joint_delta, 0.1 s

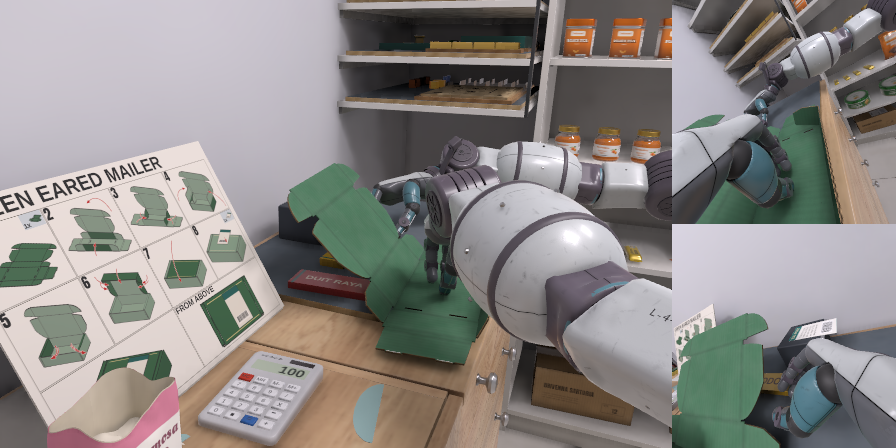R joints 44 30 -22 82 83 -51 12, 781 -140 51, -10 82 -57, 99 12 0, 25, tips 21 35 153, 30 81 155, 5 81 154. L joints 52 44 -53 111 63 -44 -15, 613 27 39, 12 -23 -97, -44 86 -26, 11, tips 22 -43 153, 30 -74 155, 6 -74 154. Torso joints 512. Base. Camera 404 890 422, 41 -86 -31, -90 -43 1

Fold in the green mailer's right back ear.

R471510507535506500526499t500500500m500499500 L495500497490503509488525t499525504i500499500m500500500 T499 B500500500
